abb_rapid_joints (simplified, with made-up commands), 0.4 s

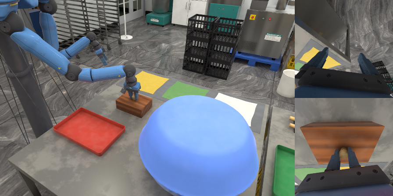R joints -5 35 62 11 -92 -64, 652 -123 88, 7 20 -98, -94 34 0, 27. L joints 24 -14 133 5 -98 -12, 385 331 129, 37 6 -93, -17 98 0, 94. Torso joints 770. Base. Camera 749 -1204 846, -1 82 -58, 100 1 1
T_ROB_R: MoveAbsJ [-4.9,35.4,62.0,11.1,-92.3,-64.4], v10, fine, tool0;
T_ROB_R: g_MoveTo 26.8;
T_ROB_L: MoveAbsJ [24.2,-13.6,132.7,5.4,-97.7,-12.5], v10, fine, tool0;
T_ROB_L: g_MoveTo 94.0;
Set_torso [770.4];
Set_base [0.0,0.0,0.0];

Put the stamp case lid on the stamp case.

T_ROB_R: MoveAbsJ [-5.0,34.9,63.4,11.1,-93.3,-64.6], v20, fine, tool0;
T_ROB_R: g_MoveTo 45.8;
T_ROB_L: MoveAbsJ [24.3,-13.6,132.9,5.4,-97.8,-12.5], v10, fine, tool0;
Set_base [0.1,0.0,0.0];
